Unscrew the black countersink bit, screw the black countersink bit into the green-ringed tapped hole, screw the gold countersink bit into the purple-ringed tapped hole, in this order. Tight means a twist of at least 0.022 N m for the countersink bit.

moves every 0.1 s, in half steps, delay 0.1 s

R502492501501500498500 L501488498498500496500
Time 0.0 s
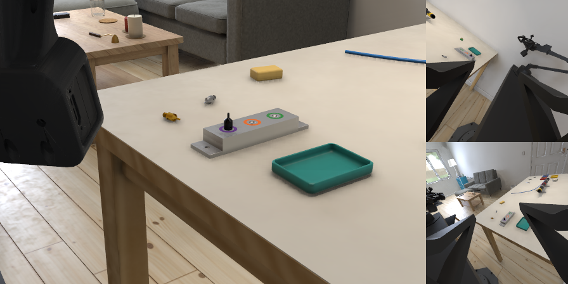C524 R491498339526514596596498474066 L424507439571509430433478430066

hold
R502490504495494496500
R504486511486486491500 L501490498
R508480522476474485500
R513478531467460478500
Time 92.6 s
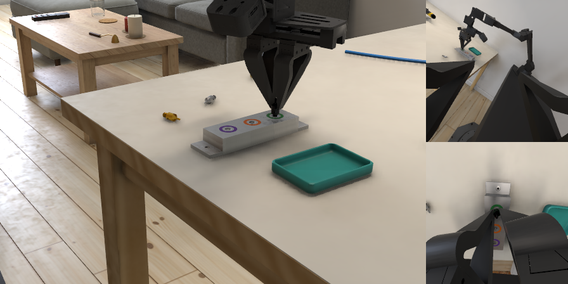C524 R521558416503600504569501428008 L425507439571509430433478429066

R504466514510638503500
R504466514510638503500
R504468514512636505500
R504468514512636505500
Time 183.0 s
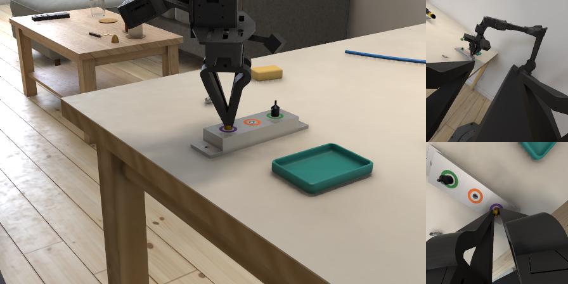C524 R506558406502600503470504405009 L424507439571509430433478429066

R506468515509644505500
R507468514509644505500
R505468512509644505500
R507468511510644503500
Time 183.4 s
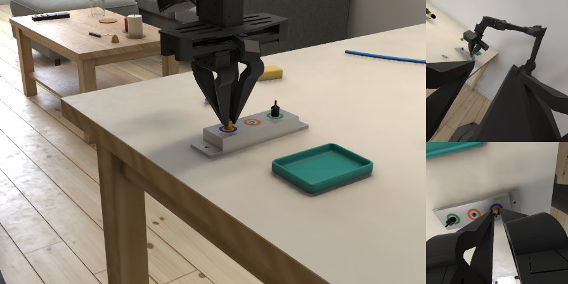C524 R506558406502600503409503460009 L424507439571509430433478429066

R507468511509644505500
R507470511509642505500
R506470508509642505500
R506468508509644505500
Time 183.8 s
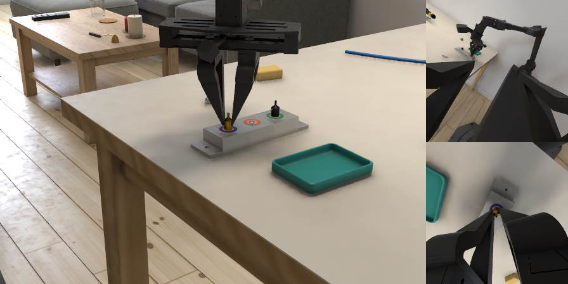C524 R507558406502600503409500542009 L424507439571509430433478429066

R506468508509644505500
R505468507509644505500
R504470508510642503500
R502470507510644503500
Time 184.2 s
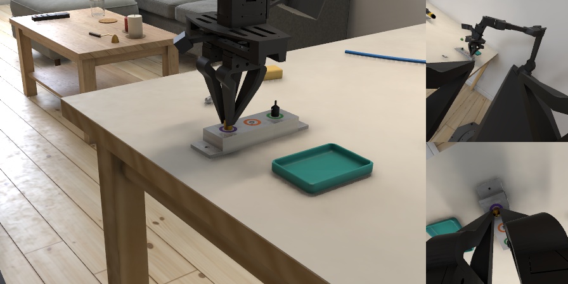C524 R507558406502600503471498596009 L425507439571509430433478429066

R502470507512644505500
R501470506512644505500
R501470506512642505500
R499470507512644505500
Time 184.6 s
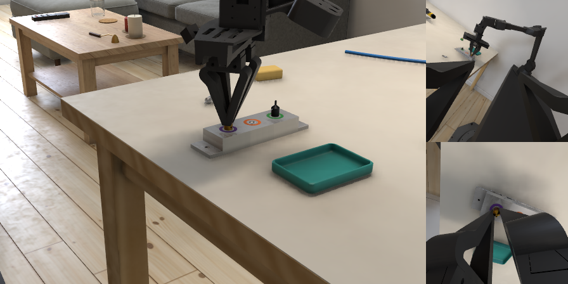C524 R507558405502600503553497585009 L424507439571509430433478429066

R498470509510644503500
R500468510510642503500
R500468510510628503500
R501468508510604500500
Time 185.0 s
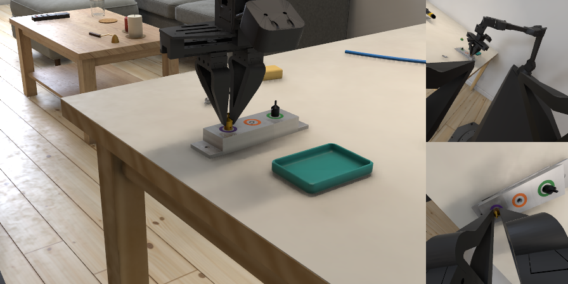C524 R506558405502600503598498519009 L424507439571509430433478429066

R501468508508568499500
hold
hold
hold
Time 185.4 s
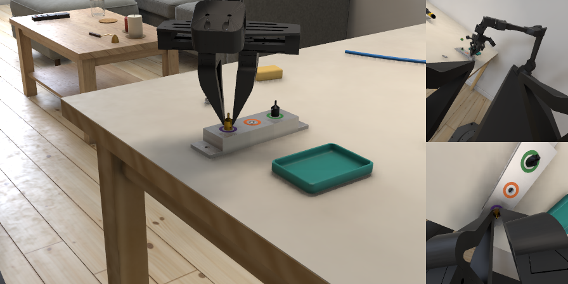C524 R506558406502600503598499482008 L424507439571509430433478429066

R501468508507504498522
hold
hold
hold
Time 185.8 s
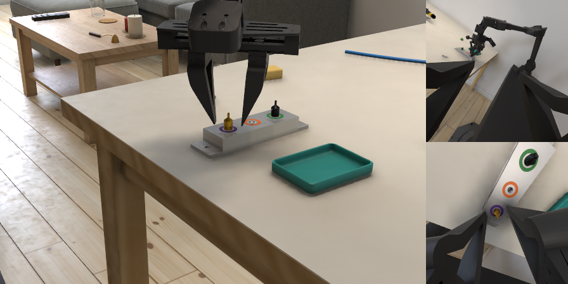C524 R506558406502600503598499480030 L424507439571509430433478429066

R501454506510498498536
R499424504512496495500
R495388491520494491500
R487356471531492487500
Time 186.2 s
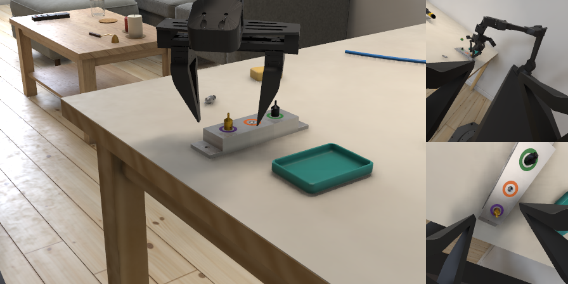C524 R506556405502600504598498481066 L424507439571509430433478429066

R482352456545486480500
R479370454560480472500
R481402461565478468500
R488434474558482470500
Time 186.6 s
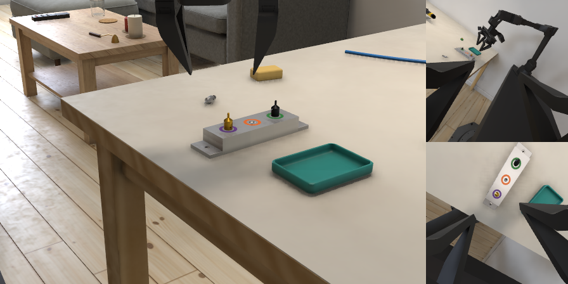C524 R504538399511596526599492488066 L424507439571509430433478429066

R492456485543486479500
R497470495
hold
hold
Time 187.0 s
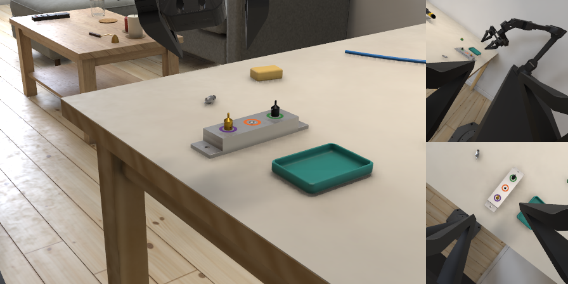C524 R502534396518587545598483494066 L424507439571509430433478429066

R503474500508502496500
hold
hold
hold
